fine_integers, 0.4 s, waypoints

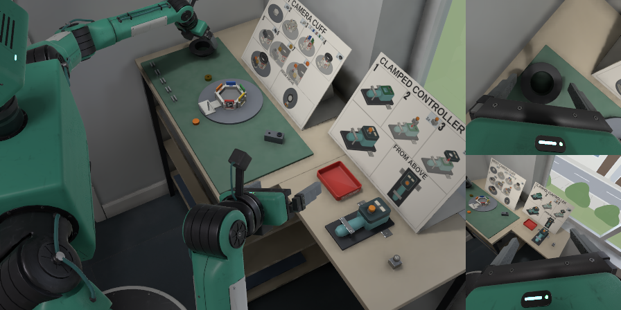R 498 -174 1315, 70 54 -48, 72 -56 42, 110. L 524 827 924, 34 31 -89, 68 -74 0, 110. Base. Camera 310 -667 2023, 13 64 -76, 97 -25 -4
49827,-17398,131460,-22059,-14340,-15640,11000,52436,82719,92372,-27020,-10492,-6509,10989,0,0,0

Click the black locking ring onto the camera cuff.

49777,-17463,131474,-22046,-14329,-15659,11000,52334,82817,89887,-27059,-10423,-6467,11000,-2,11,-5
